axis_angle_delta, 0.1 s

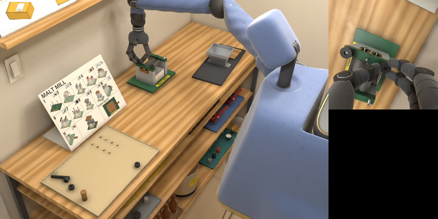R 949 -495 148, 0 1 -100, 96 29 1, 12, tips 0 -17 176, 15 20 177, -15 17 178. Base. Camera -147 1031 1297, 41 -67 -63, -85 -53 1

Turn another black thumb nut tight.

position: 0.0 0.2 0.1; rotation: 0.00 0.00 -1.00 24.0; gripper: 0.0; thumb: 0.0 1.2 -0.5; index: 0.0 -1.0 -0.3; middle: 0.0 -1.0 -0.3
base: 0.0 0.0 0.0
